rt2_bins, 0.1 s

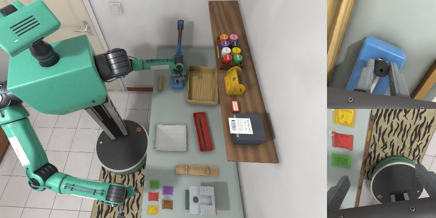R 570 75 195, 0 0 -100, 0 -100 0, 110. L -109 655 92, 1 0 -100, -20 -98 0, 24. Base. Camera 678 286 1229, -45 13 -88, 35 94 -4

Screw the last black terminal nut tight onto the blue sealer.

0 128 128 128 128 128 128 0 128 128 128 128 128 128 152 128 128 128
